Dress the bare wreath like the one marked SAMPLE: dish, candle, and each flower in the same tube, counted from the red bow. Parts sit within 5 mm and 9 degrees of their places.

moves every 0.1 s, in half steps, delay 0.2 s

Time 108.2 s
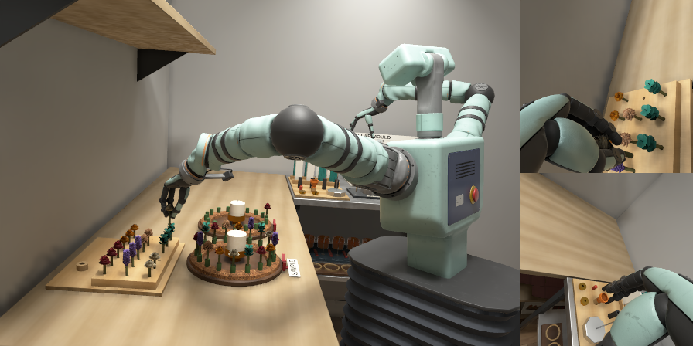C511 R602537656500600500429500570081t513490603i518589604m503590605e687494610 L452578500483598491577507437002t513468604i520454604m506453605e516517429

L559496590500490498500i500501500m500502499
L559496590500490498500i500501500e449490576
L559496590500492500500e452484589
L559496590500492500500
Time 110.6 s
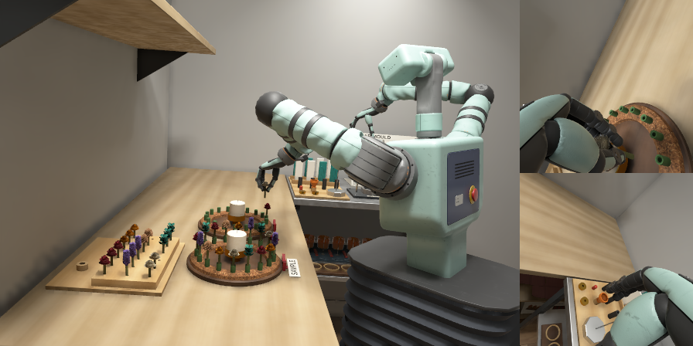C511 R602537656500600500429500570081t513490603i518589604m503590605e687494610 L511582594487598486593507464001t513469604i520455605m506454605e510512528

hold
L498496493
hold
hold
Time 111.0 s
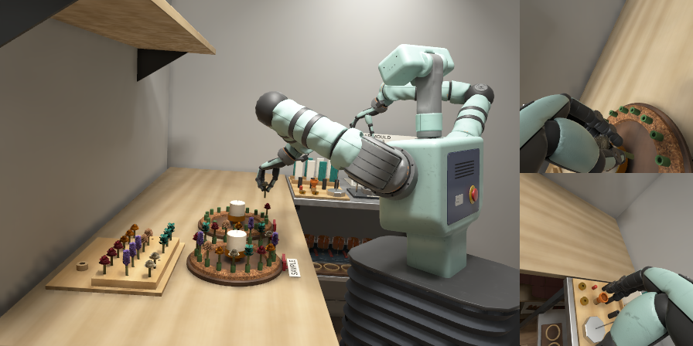C511 R603537656500600500429500570081t513490603i518589604m503590605e687494610 L511582594487598486593507464001t513469604i520455605m506454605e510512528

L500498498
hold
L500502498
L502512500
L501524502t500501500
L499534504
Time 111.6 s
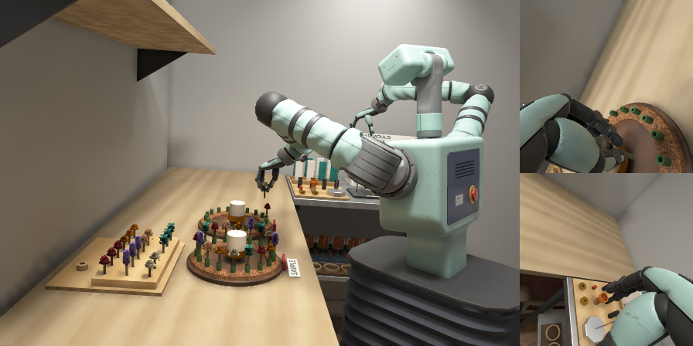C511 R603537656500600500429500570081t513490603i518589604m503590605e687494610 L511583594487598486593507464001t513469604i520455605m506454605e510513527

L500536502
L500536498
L497530495t500499500i500498501m500499500
L493524494
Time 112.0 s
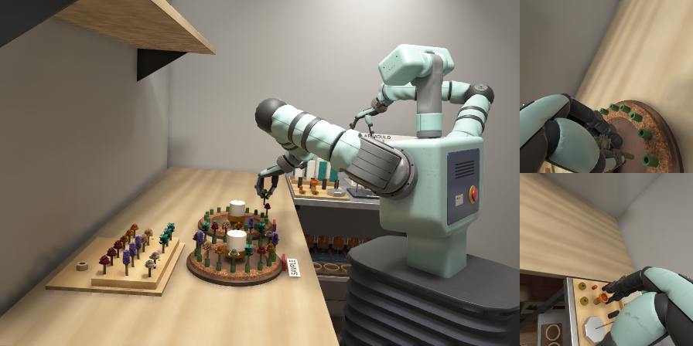C511 R603537656500600500429500570081t513490603i518589604m503590605e687494610 L511590595488598486593507464002t513470604i520455605m506455605e510517530

L495518495i500499500
L501516496
L505514497
L505514497
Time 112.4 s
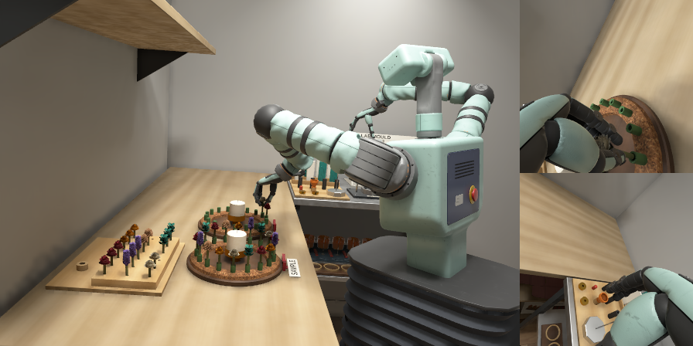C511 R603537656500600500429500570081t513490603i518589604m503590605e687494610 L510596595488598486593507464003t513469604i520454605m506454605e509521531

L503510497t500499500
hold
hold
hold
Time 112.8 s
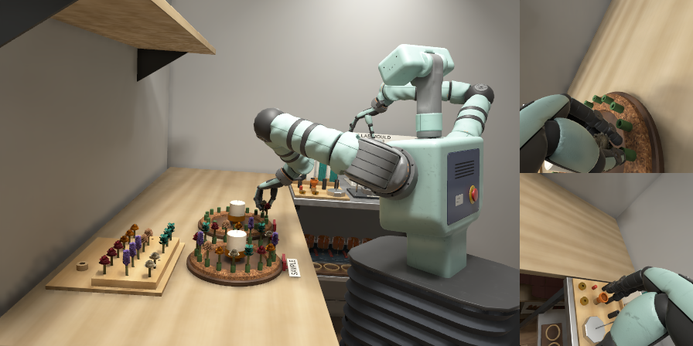C511 R603537656500600500429500570081t513490603i518589604m503590605e687494610 L511600595487598486593507464003t513469604i520454605m506454605e509524532

L500496498t500501500i500499500m500499500
Lt500505500i500494500m500494500
L500494498t500511500i500488500m500488500
Lt500511500i500487500m500488500
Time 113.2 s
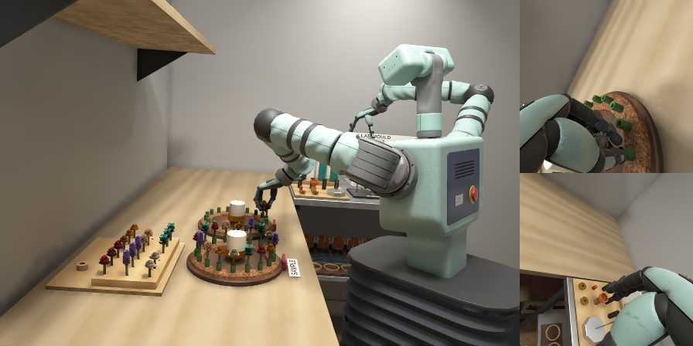C511 R603537656500600500429500570081t513490603i518589604m503590605e687494610 L511600595487598487593507464003t513469605i520454605m506453605e509524532

L501494496t500508500
L501490496
L499478498
L499464496
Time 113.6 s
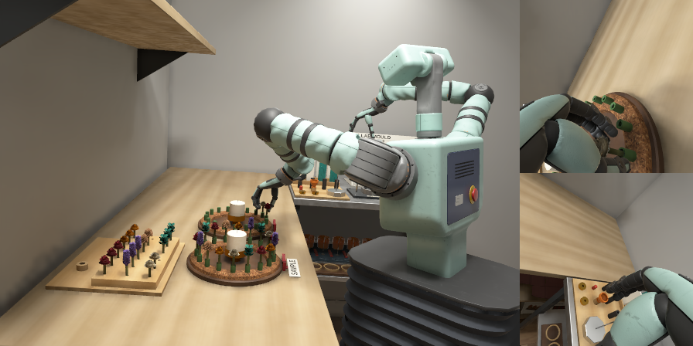C511 R603537656500600500429500570081t513490603i518589604m503590605e687494610 L511599595487598487593507464026t513480605i520441605m506441605e509523532

L496450493
L489442485500502500500
L468450461500506498500
L447464440503510497500
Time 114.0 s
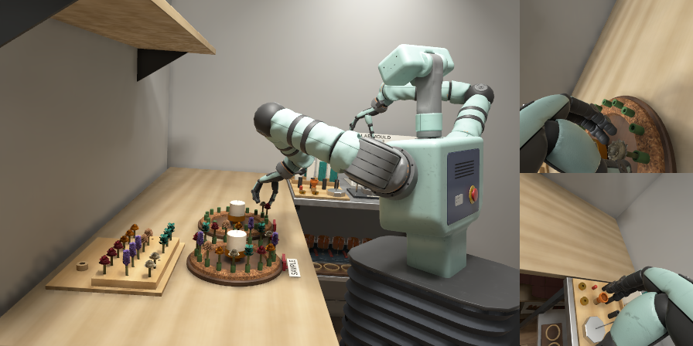C511 R603537656500600500429500570081t513490603i518589604m503590605e687494610 L510592594487598487593507464028t513481605i520440605m506440605e509519530

L435478427503512495500
L430490422503512495500
L428496421503512495500
L428496421501514494500
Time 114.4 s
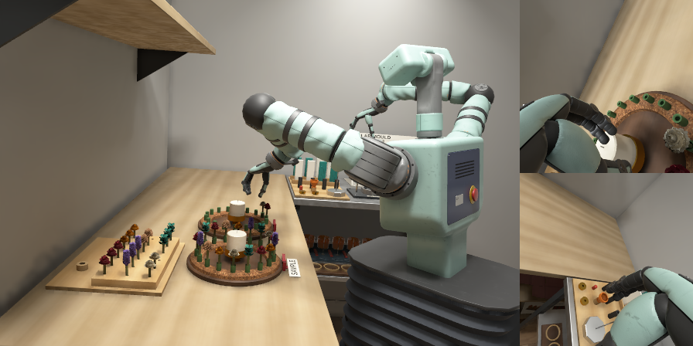C511 R603537656500600499429500570081t513490603i518589604m503590605e687494610 L500584583489599489590506458029t513481605i520440605m506440605e500514513

L430496422503514495500
L429498419503512497500
L429498419503512497500
L430498422503514495500
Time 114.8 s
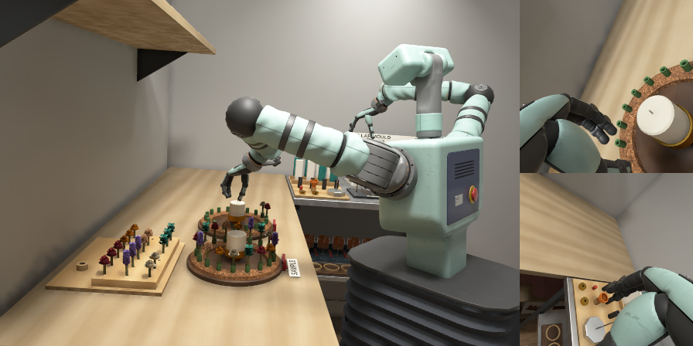C511 R602537656500600500429500570081t513490603i518589604m503590605e687494610 L484584566492599493586503448029t513481605i520440605m506440605e493517487

L428498421503514495500
L428496421503514495500
L430498422503514495500
L430500422503512497500
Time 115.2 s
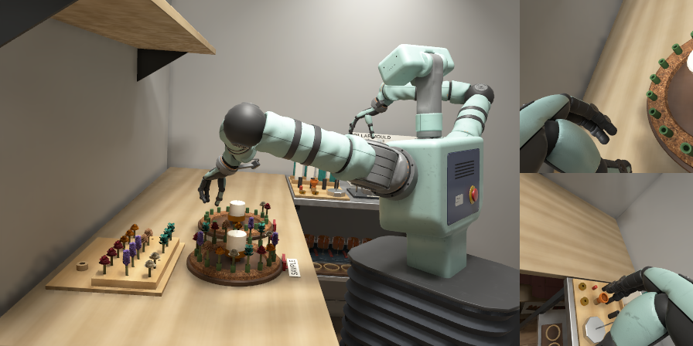C511 R602537656500600500429500570081t513490603i518589604m503590605e687494610 L468584549495600496580502440029t513481605i520440605m506440605e495520465

L433506426503512497500
L440514434503512497500
L458522453502508499500
L479524474500504500500
